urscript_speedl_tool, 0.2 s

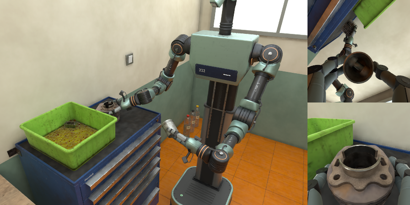R -263 613 1104, -93 37 5, 5 -1 100, 111, tips 0 -62 147, 12 67 146, -12 67 147. L 89 558 791, -73 -10 68, -41 -73 -55, 45, tips 0 32 145, 12 -29 145, -12 -31 146. Camera 1651, 0 46 89, 100 -1 0

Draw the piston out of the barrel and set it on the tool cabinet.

speedl(in_tool([0.000, 0.000, 0.000, 0.00, 0.00, 0.00]), a=5) # right
rq_move(59) # right
set_thumb([0.000, 0.000, 0.000]) # right
set_index([0.000, 0.000, 0.000]) # right
set_middle([0.000, 0.000, 0.000]) # right
speedl(in_tool([-0.009, -0.001, -0.004, 0.00, 0.00, 0.00]), a=5) # left
rq_move(194) # left
set_thumb([0.000, 0.000, 0.000]) # left
set_index([0.000, 0.000, 0.000]) # left
set_middle([0.000, 0.000, 0.000]) # left
